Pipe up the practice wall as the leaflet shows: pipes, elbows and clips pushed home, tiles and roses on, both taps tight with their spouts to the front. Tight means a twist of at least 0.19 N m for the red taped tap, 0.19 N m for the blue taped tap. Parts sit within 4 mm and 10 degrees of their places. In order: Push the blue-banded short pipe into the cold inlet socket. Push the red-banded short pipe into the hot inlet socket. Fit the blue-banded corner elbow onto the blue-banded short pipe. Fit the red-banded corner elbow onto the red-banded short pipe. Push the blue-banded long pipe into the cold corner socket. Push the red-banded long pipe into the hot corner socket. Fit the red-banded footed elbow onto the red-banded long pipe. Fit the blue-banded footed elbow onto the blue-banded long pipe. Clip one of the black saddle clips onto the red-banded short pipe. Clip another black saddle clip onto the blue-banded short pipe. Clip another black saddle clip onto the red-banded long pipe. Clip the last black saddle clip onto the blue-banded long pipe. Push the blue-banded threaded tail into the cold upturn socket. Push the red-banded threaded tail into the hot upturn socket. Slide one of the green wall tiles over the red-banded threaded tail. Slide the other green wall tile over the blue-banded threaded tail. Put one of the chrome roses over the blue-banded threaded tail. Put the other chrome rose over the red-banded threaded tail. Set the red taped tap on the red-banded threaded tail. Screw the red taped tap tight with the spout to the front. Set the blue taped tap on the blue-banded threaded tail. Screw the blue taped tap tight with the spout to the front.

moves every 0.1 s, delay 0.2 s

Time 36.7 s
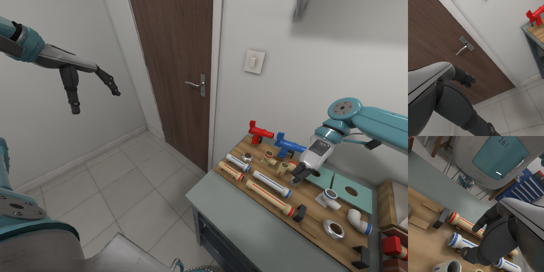C542 R579598311500600500418500443021t515522624i516571625m506544575e606540255 L426544337500600500457500410096t515512623i521394624m504394625e386554293 E525542

B510527543
B508521534
B506515524
B503508513
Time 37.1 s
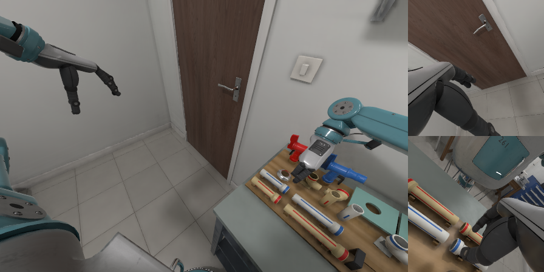C542 R579598311500600500418500443021t515522624i516571625m506544575e605540257 L426544337500600499457500410096t515512623i521394624m504394625e385554293 E525542

hold
hold
hold
hold
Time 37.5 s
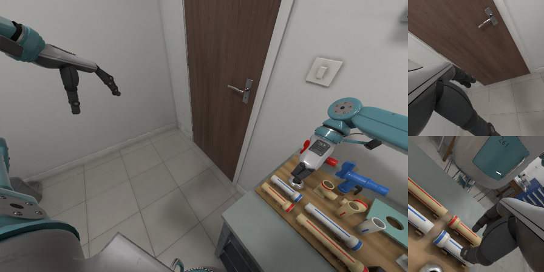C542 R579598311500600500418500443021t515522624i516571625m506544575e603540260 L426544337500600499457500410096t515512623i521394624m504394625e382554292 E525542

hold
hold
hold
R498511500
R496522500
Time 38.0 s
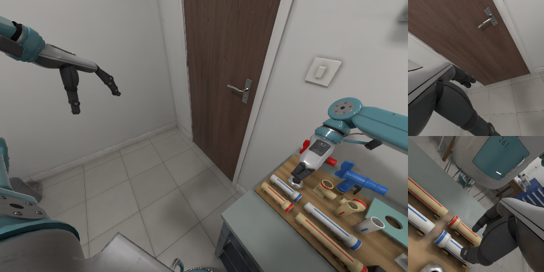C542 R579598311500600500418500443021t515522624i516571625m506544575e604540260 L426544337500600499457499410096t515512623i521394624m504394625e382554292 E525542

R496525500499499500500
R496521500
R498512500
hold
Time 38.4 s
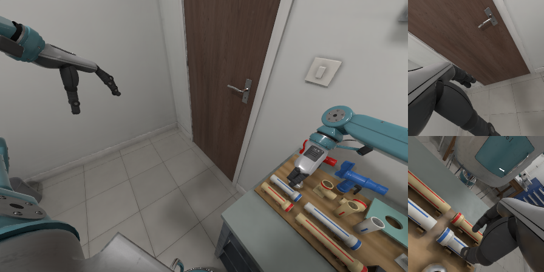C542 R578605311500600500418500442021t515522624i516571625m506544575e602544261 L426544337500600499457499410096t515512623i521394624m504394625e382554292 E525542

hold
hold
R499510499500499499500
R499520499
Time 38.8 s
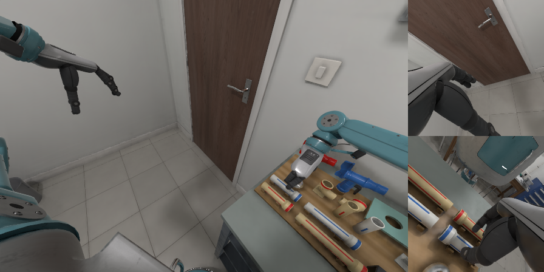C542 R577609311500600500418500442021t515522624i516571625m506544575e602546261 L426544337500600500457499410096t515512623i521394624m504394625e382554292 E525542

R500524499
R500520500501500500500e497508502
R500512500
hold
